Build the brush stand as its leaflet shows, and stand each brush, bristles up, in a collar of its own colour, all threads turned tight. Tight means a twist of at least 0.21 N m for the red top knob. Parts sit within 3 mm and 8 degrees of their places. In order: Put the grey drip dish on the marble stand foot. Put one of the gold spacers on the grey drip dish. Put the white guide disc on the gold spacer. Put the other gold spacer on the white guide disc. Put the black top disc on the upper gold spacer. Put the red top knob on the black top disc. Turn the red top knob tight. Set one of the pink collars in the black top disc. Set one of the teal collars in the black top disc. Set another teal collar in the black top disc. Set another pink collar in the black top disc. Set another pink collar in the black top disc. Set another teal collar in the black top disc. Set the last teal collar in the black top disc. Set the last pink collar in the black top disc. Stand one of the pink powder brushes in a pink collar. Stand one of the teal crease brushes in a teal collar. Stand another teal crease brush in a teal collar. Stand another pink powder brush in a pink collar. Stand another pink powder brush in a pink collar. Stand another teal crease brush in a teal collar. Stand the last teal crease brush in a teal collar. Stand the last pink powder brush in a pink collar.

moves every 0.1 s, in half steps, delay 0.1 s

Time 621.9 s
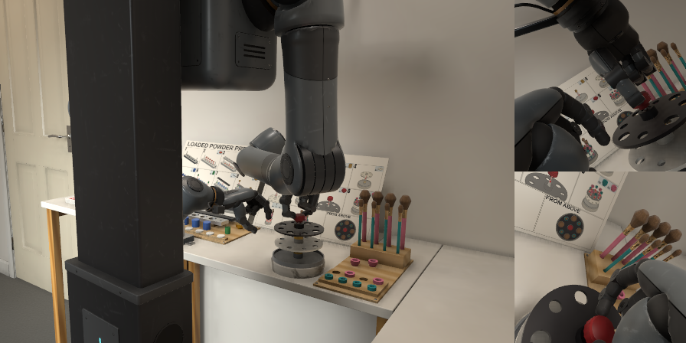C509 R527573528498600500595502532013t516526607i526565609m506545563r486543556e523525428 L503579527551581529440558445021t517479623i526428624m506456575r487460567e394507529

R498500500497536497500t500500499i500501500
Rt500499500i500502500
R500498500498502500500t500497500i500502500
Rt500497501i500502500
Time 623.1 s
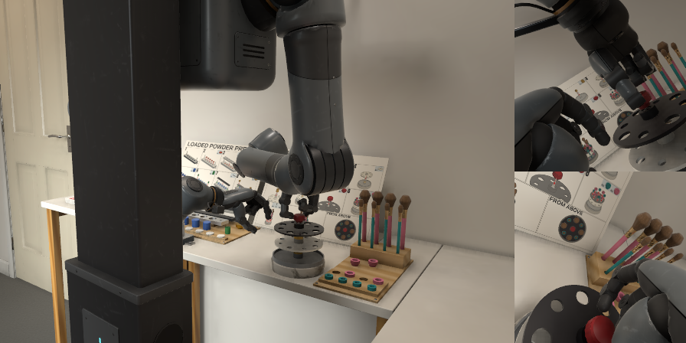C509 R527574528500600499585501552020t517521608i526572609m506543573r487541565e526525428 L502579527551581529440558445021t517479623i526428624m506456575r487460567e394507529

R502500502502398500500r500500501
R500500502502398502500e613450477
R500500502500398502500
R502500500502398502500
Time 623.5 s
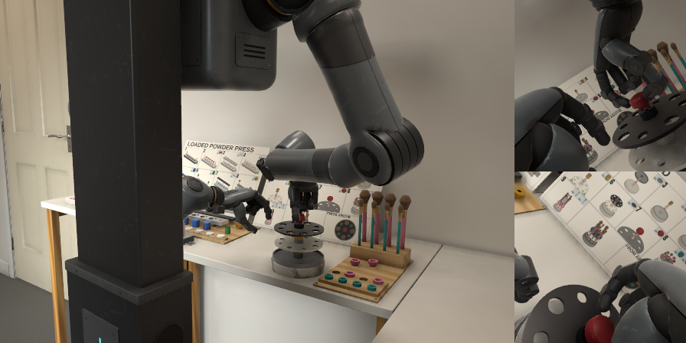C509 R527574528502600499524500597020t517521607i526572609m506544575r487540566e550517420 L502579527551581529440558445021t517479623i526428624m506456575r487460567e394507529

R500500502501398504500e617408548
R500500502499402504500
R503498503500412502500
R501498504500420502500
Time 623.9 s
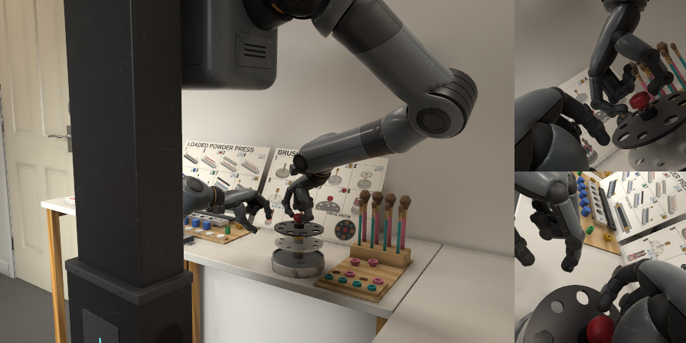C509 R527575527502600500452501587020t517521607i526572609m506544575r487540566e574499429 L503579527551581530440558445021t517479623i526428624m506456575r487460567e394506529

R501498504499428504500
R503498503500436502500e518416596
R504498501498438500500e499454571
R500500500498430500500
